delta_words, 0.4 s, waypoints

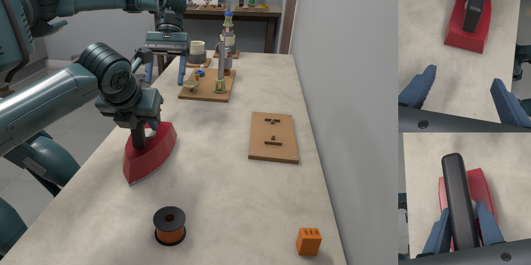R -116 316 564, 12 79 60, 98 0 -19, 32. L -90 284 739, -9 80 -59, -99 1 17, 74. Base. Camera 401, 0 51 86, 100 0 0

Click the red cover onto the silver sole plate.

R down 1 tipaway 0 open 13 L right 2 up 18 away 12 tipaway 4 tipright 1 open 5
